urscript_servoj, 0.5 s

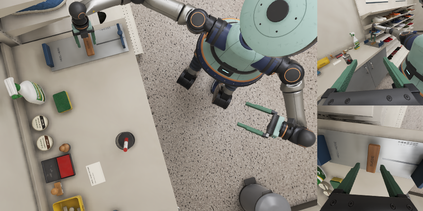R joints 76 89 -50 65 -92 100 109, 361 -651 69, 27 5 -96, -71 69 -16, 62. L joints 58 43 -4 119 -60 82 -18, 337 115 277, 9 -96 -25, -99 -5 -15, 80. Torso joints 252. Camera 560 -160 1289, -9 -3 -100, -49 87 1
servoj([1.3236, 1.5578, -0.8775, 1.1302, -1.5996, 1.7436, 1.9022]) # right
rq_move(57) # right
servoj([1.0119, 0.7427, -0.0694, 2.0779, -1.0550, 1.4226, -0.3128]) # left
rq_move(0) # left
set_torso([0.252])

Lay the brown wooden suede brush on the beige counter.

servoj([1.3144, 1.5658, -0.8839, 1.1355, -1.5902, 1.7304, 1.9030]) # right
